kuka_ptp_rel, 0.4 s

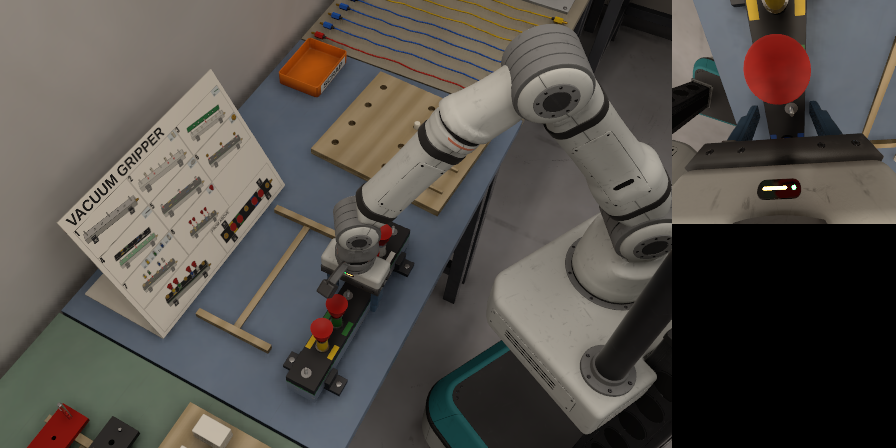R joints -61 31 117 0 33 -57, 286 410 66, 0 -1 -100, 87 48 0, 72. Torso joints 489. Base. Camera -238 788 1177, 49 -32 -81, -54 -84 0

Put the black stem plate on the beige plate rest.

PTP_REL {A1 0.02, A2 0.61, A3 0.04, A4 -0.10, A5 -0.74, A6 -0.03}
GRIP(32.0)
